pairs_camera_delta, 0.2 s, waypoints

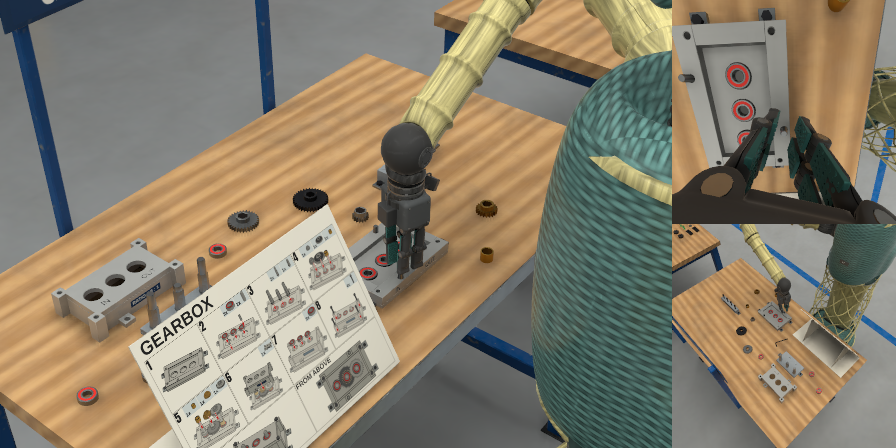R 123 59 1865, 2 80 60, 51 51 -69, 23. Base. Camera 1242, -2 -80 -60

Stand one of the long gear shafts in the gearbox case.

position x=-45 y=-7 z=-9 rotation rx=+0.0 ry=-1.5 rz=-1.7 grip=+14 | base forward=+0 left=+0 turn_left=+0.0
